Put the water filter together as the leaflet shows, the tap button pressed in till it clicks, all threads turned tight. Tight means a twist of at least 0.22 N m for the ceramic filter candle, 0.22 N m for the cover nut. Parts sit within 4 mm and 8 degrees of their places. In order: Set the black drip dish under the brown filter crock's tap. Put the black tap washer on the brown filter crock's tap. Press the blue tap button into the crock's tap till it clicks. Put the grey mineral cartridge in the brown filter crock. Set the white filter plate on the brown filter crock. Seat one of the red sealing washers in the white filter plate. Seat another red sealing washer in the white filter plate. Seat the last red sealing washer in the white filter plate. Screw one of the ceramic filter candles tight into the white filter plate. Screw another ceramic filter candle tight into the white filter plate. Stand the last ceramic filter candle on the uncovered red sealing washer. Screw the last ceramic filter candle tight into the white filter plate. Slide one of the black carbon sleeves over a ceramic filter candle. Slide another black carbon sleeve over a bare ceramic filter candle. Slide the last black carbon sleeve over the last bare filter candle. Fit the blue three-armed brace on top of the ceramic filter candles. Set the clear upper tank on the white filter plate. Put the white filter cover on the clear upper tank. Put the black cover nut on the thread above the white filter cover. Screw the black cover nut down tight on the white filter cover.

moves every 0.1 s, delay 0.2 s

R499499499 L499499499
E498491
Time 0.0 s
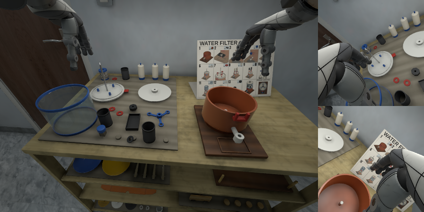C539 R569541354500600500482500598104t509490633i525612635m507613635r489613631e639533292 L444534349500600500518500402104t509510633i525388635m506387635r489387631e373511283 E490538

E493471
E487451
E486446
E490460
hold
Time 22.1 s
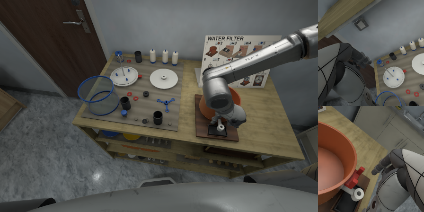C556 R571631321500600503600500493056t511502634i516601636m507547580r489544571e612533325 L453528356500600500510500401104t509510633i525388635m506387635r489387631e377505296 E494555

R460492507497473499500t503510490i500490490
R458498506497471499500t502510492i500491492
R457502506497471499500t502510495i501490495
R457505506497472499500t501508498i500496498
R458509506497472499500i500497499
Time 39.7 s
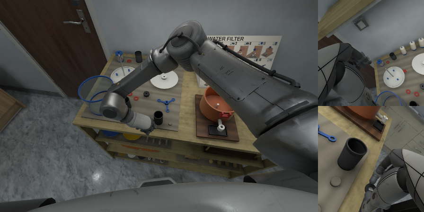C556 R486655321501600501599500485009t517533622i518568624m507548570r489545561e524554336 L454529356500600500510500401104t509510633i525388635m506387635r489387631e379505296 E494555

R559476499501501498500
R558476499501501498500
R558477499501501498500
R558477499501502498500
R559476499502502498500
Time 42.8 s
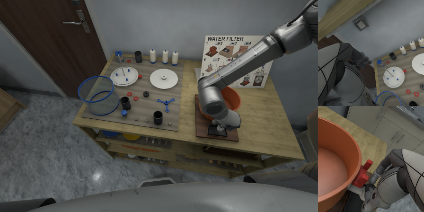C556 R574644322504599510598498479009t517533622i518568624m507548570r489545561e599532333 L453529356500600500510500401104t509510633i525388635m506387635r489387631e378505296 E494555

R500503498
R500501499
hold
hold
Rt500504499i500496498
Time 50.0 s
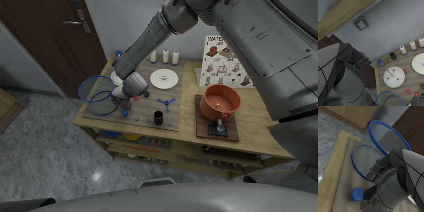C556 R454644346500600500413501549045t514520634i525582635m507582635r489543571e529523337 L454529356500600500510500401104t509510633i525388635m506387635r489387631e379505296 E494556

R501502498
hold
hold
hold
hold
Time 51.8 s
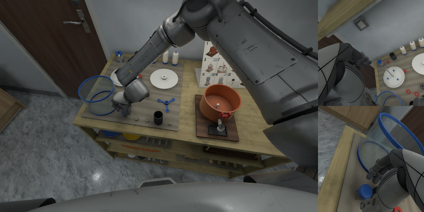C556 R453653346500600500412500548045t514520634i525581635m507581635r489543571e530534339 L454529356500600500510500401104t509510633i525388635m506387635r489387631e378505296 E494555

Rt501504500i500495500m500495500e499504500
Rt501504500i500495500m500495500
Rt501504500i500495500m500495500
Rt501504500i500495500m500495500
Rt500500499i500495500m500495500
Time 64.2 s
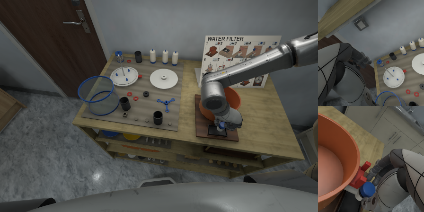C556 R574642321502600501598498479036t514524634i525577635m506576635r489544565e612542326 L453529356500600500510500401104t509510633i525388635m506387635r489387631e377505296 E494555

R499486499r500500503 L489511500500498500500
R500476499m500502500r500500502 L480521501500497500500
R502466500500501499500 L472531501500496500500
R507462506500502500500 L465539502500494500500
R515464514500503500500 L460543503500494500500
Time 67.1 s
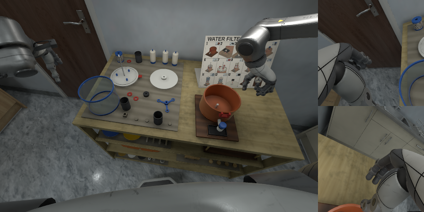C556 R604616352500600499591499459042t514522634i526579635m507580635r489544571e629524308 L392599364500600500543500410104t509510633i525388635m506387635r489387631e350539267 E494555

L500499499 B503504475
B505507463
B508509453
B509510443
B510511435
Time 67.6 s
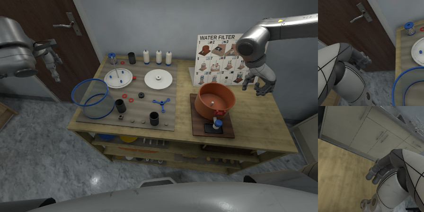C556 R604616352500600499591499459042t514522634i526579635m507580635r489544571e629524308 L392599364500600500543500410104t509510633i525388635m506387635r489387631e350539267 E494556

R501499499 B511512429
B512512426
B512512425
B512512425
B511512428
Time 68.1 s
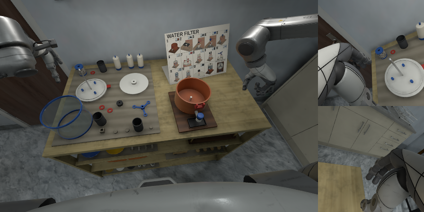C556 R604616352500600499591499459042t514522634i526579635m507580635r489544571e629524307 L392599364500600500543500410104t509510633i525388635m506387635r489387631e351539267 E494556

B510512434
B509510441
B508508450
B506507460
B504505471
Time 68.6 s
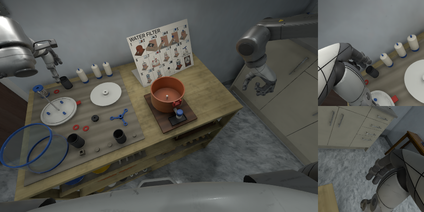C556 R604616352500600499591500459042t514522634i526579635m507580635r489544571e629524307 L392599363500600500543500410104t509510633i525388635m506387635r489387631e351539267 E494555

B502503484
hold
hold
hold
hold
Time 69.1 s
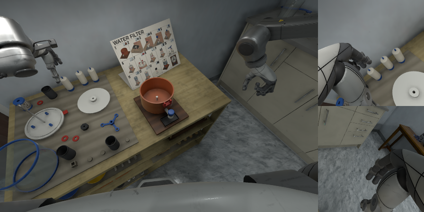C556 R604616352500600499591500459042t514522634i526579635m507580635r489544571e629524307 L392599363500600500544500410104t509510633i525388635m506387635r489387631e350538267 E494555

hold
hold
Lr500507501
Lr499535497
Li501500500r499565471
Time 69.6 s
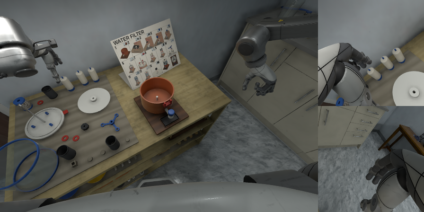C556 R604616352500600499591499459042t514522634i526579635m507580635r489544571e629524307 L392599363500600500543500410104t509510633i525388635m506387635r489387631e350539267 E494555

Lr500558448
Lr500531446
hold
Lr501500489
Lr501500497
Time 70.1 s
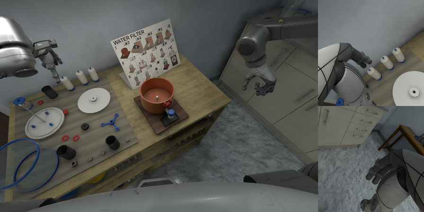C556 R604616352500600499591499459042t514522634i526579635m507580635r489544571e629524307 L392599363500600500544500410104t509510633i526388635m506387635r488457578e351539267 E494555

L497500499500499500500t501495501i500504501m500503500
L492503498500496500500t501492501i500507501m500507500
L482508498500492500500t502489500i500510500m500510500
L470514498500486500500t502490500i500510500m500511500
L458520497500481500500t502490500i500510499m500511500
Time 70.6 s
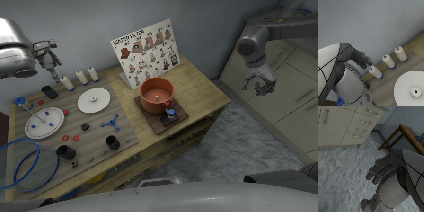C556 R604616352500600499591500459042t514522634i526579635m507580635r489544571e629524307 L389600363500600500547500412095t510504634i526394636m506392635r489457572e350539267 E494555

L450524496500478500500t501495500i500510500m500511500
L446525497501475500500t501495500i500504500m500505500
L445526497501475501500t501496500i500504500m500505500e501512503
L445527496500475501500t500499500i500501500m500501500e503511508
L446526497500474501500t500490500i500506500m500506500r500500498
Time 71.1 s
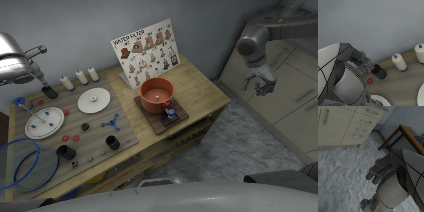C556 R604616352500600499591500459042t514522634i526579635m507580635r489544571e629524308 L364613362501600500578499437069t512492634i526407636m506407635r489457572e349543264 E494555

L445526497500474501500t500498500i500501500m500501500r500500499
L445527496500475501500t500493500i500504500m500504500
L446526496501475501500t500503500i500498500m500498500r500500501
L445526497501475502500e511521523
L449525497500476502500i500498500
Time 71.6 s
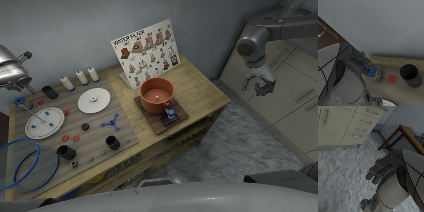C556 R604616352500600499591499459042t514522634i526579635m507580635r489544571e629524307 L334628361501600499598499480058t513485634i526411636m506411635r489457571e351551268 E494555

L456523498500479501500
L467520498501484501500
L480513498501490502500
L491507498500495502500
hold
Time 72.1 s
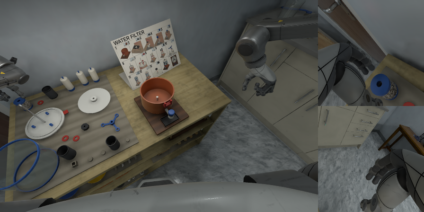C556 R604617352500600499591499459042t514522634i526579635m507580635r489544571e629524307 L310641359501600500598499518063t512489634i526409636m506409635r489457571e357563279 E494555

hold
L501499500
hold
hold
hold
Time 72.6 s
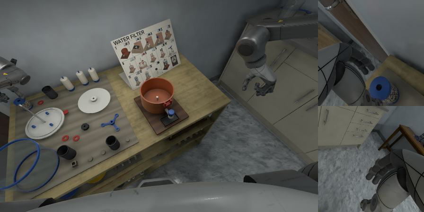C556 R604617352500600499591499459042t514522634i526579635m507580635r489544571e629524307 L308643360500600500598500521063t512489634i526409636m506409635r489457571e359565282 E494556

hold
L501498499
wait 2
L501501499
L502503499
L502508498
L501512498
L501514499
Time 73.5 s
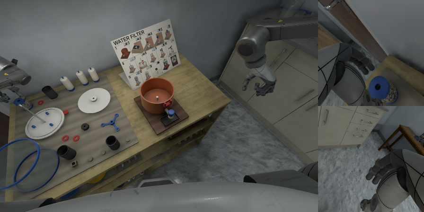C556 R604617352500600499591499459042t514522634i526579635m507580635r489544571e629524307 L309643360500600500598500521063t512489634i526409636m506409635r489457571e359566282 E494556

L502513499t500498500i500501500m500502500
L502509499501500500500t501495500i500505500m500505500
L502505499
Lt501496500i500505500m500505500
Lt501496500i500505500m500505500
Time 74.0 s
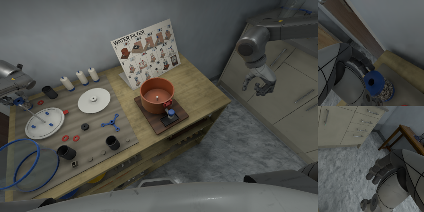C556 R604617352500600499591499459042t514522634i526579635m507580635r489544571e629524307 L309651360500600500598500521060t512487634i526411636m506411635r489457571e361570283 E494555

Li500505500m500505500
Lt501496500i500505500m500505500
Lt501496500i500505500m500505500
Lt501496500i500506500m500505500
Lt500499500i500501500m500501500
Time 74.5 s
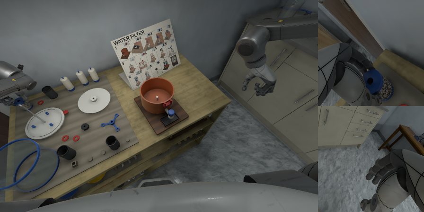C556 R604617352500600499591499459042t514522634i526579635m507580635r489544571e629524307 L309651360500600500598500521046t513481634i526419636m506419635r489457571e361571283 E494556

L501498499t500492499i499504499m500503499r500500499
L501495499t501484497i499507498m500506498r500500497
L501489499t502479496i499510498m500509497
L500481498t501481496r500500497
L500476498t501480496i499512498m500510497r500500497
L501479499t501480496r500500497
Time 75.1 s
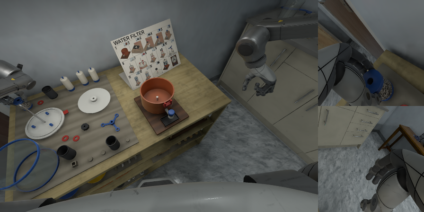C556 R604617352500600499591499459042t514522634i526579635m507580635r489544571e629524307 L309649360500600500598500521040t514478634i526421635m506422635r489456569e361569283 E494555

L501485499t501480496r500500497
L501492499t501480495r500499497
Lt501480495r500499497
Lt501480495r500499497
Lt501480495
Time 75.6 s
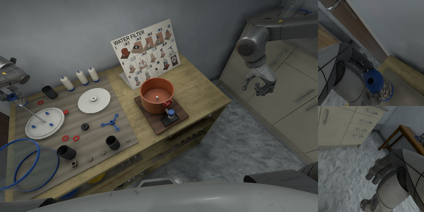C556 R604617352500600499591499459042t514522634i526579635m507580635r489544571e629524307 L309641360500600500598500521040t514478634i526422636m506422635r489456564e358565281 E494556

L502498499t501480495r500499498e502498505
L508497499500501500500t501480496
L516495499500503500500t501480496r500498499
L529492500500507500500t501480496
L543490500500510500500t501480495
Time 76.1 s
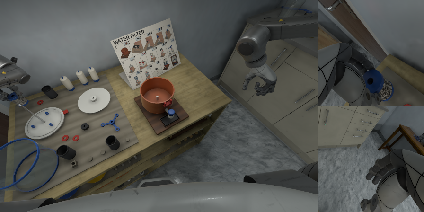C556 R604616352500600499591499459042t514522634i526579635m507580635r489544571e629524307 L312640360500600500598500519040t514478634i526422636m506422635r489454561e358563280 E494556

L554488500500512500500t501480495
L560488501500513499500t501480495e496491494
L562488501500514499500t501480496e499493501
L563488501499514499500t501480496e501495503
L563489502499514499500t501480496e503497507
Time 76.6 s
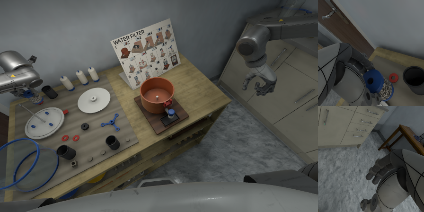C556 R604616352500600499591499459042t514522634i526579635m507580635r489544571e629524307 L338635361499600501600501498040t514478634i526422636m506422635r489453560e354558274 E494556

L563489502500514499500t501480496e505501511
L563487502500514499500t501480496e506501512
L563487501499514499500t501480495e508502515
L563488501500514499500t501480495e510503518
L563489502500514499500t501480495e513504522
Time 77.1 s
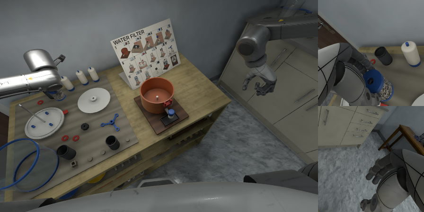C556 R604616352500600499591499459042t514522634i526579635m507580635r489544571e629524307 L372629362499600501596501472040t514478634i526422636m506422635r489453560e355556277 E494556

L563488502499514499500t501480496e515505524
L563488502499515499500t501480496e518507526
L562488501500514500500t501480496e520507527
L562488501500514500500t501480496e523506529
L562487501500514499500t501480496e525503530
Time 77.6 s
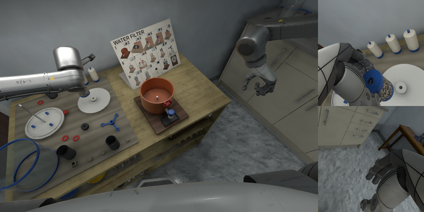C556 R604616352500600499591499459042t514522634i526579635m507580635r489544571e629524307 L406624363500600501585501448040t514478634i526422636m506422635r489453560e361559288 E494555

L562488501500514499500t501480495e529504531
L562488501500514499500t501480495e530503530
L561488501500514499500t501480496e533501530
L561489501500514500500t501480496e535501529
L561490501500514500500t501480496e538501528
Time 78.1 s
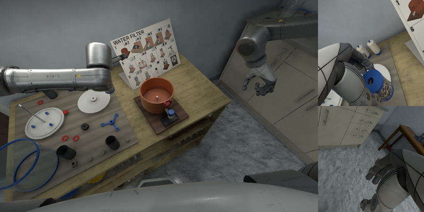C556 R604616352500600499591499459042t514522634i526579635m507580635r489544571e629524307 L440617365500600501568501427040t514478634i526422636m506422635r489453560e376561304 E494555

L561493501500514499500t501480496e540500526
L561495501500514499500t501480495
L561497501501514499500t501480495
L559500501501514499500t501480495e543503518
L551509500500512499500t501480496e537505513
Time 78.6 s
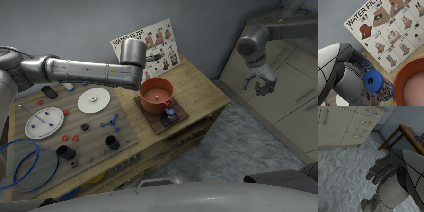C556 R604616352500600499591500459042t514522634i526579635m507580635r489544571e628524307 L474614366500600501547500412040t514478634i526422636m506422635r489453560e397561319 E494556

L540518500500510499500t501480496e531511508
L524528500501506499500t501480496e519518502
L511534499501503499500t501480496e510521498
L503529499t501480496e504517497
L499519499t501480495
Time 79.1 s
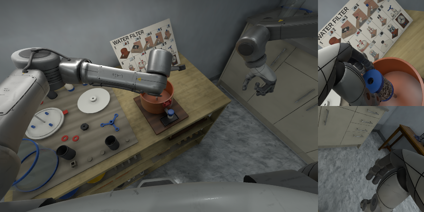C556 R604616352500600499591500459042t514522634i526579635m507580635r489544571e628524307 L496624367500600501530501405040t514478634i526422636m506422635r489453560e415566325 E494556

L498508499t501480495
L499502498t501480495
L499500498500500499500t501480496i498512497
Lt501480496
Lt501480496
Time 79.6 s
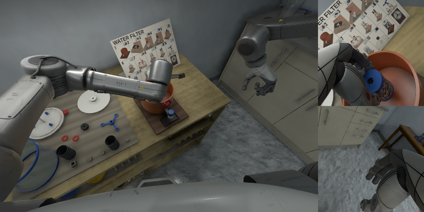C556 R604616352500600499591500459042t514522634i526579635m507580635r489544571e628524307 L497631367501600501530501404040t514478634i526422636m506422635r489453560e417571324 E494555

L497500499t501480496
L497502499501500499500t501479496
L497503499t501479496
L497503499501500500500t501479496
L497502499501500500500t501479496
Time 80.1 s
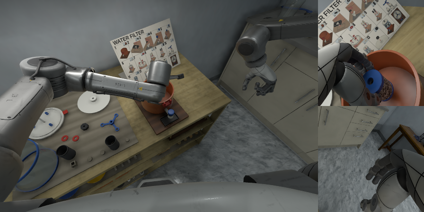C556 R604616352500600499591500459042t514522634i526579635m507580635r489544571e628524307 L497632367502600501529501404040t514478634i526422635m506423635r489453560e416572324 E494555

L498502498t501479496
L499506498t501479496
L499511499t501479495
L499514499t501479495
L499514499t501479495
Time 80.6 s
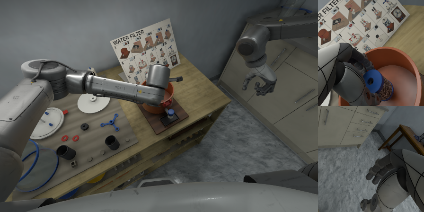C556 R604616352500600499591500459042t514522634i526579635m507580635r489544571e628524307 L496636367502600502529502404040t514478634i526422635m506423635r489453560e415574323 E494555

L500510499t501480495
L499505499t501480495
Lt501480496
Lt501480496
L499499498t501480496
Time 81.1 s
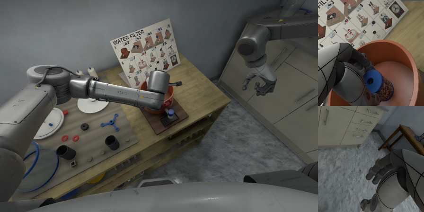C556 R604616352500600499591500459042t514522634i526579635m507580635r489544571e628524307 L496642367502600502529502404040t514478634i526422635m506423635r489453560e416578322 E494555

Lt501479496
Lt501479496
Lt501479496
Lt500490498i499506499m500504499
Lt500500499i500501500m500501500
Lt500501500i500499500m500499500
hold
Lt500500501i500499500m500499500
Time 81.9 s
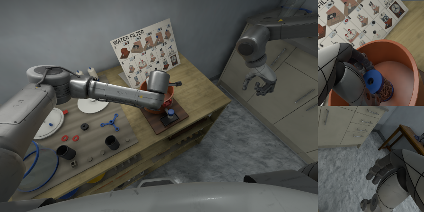C556 R604616352500600499591500459042t514522634i526579635m507580635r489544571e628524307 L496641367502600502529502404042t514480634i526421636m506422635r489453560e416578322 E494556

Lt500501500i500499500m500499500
Lt499504500i500495500m500495500
Li500494500m500494500r500502505
Lt500502500i500496500
Lr500501506
L499497499t500501500i499498500m500498500r500501506
L499493499t500503500i499497500m500497500r500501505e500494502
